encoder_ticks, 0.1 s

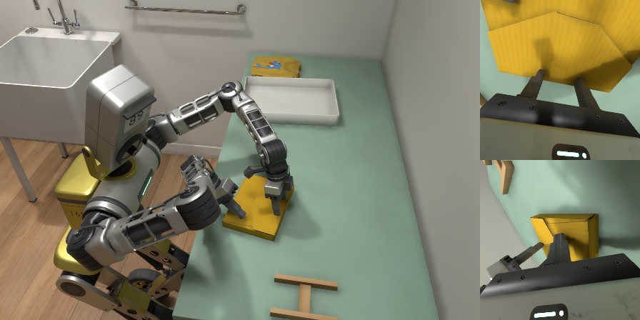R joints 117 -7 -104 113 73 -94 42, 375 52 841, 71 -15 -69, -68 15 -72, 0. L joints 112 30 -106 93 -78 79 -132, 491 109 844, 14 -3 -99, 21 98 0, 60. Torso joints 222. Base. Camera 506 -746 1777, -12 74 -66, 99 16 -1
3374,1966,861,3339,2877,974,2528,0,3317,2388,847,3105,1163,2950,552,60,222,0,0,2048

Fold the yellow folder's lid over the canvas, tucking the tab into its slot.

3365,1968,856,3335,2881,985,2522,0,3310,2383,846,3090,1160,2944,544,60,221,0,0,2048
